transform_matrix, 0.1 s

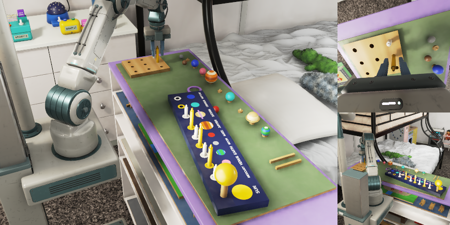R 528 396 71, -1 0 -100, 98 -20 -1, 29. Base. Camera -49 -999 754, 34 76 -56, 91 -42 -1
matrix: 0.200 0.980 -0.008 0.528 0.980 -0.200 0.000 0.396 -0.001 -0.008 -1.000 0.071; gripper: 0.029
base: 0.000 0.000 0.000

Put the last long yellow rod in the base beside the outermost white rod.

matrix: 0.199 0.980 -0.006 0.528 0.980 -0.199 0.004 0.397 0.003 -0.006 -1.000 0.055
